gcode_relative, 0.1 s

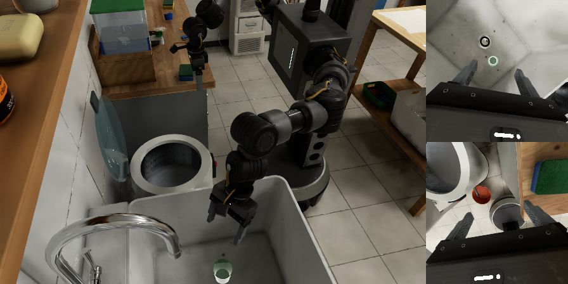R 525 52 376, 0 0 -100, 0 -100 0, 110. L 566 712 349, 27 19 -94, 57 -82 0, 82. Camera 665 1073 1050, -14 -69 -71, -98 20 -1

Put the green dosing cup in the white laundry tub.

M2
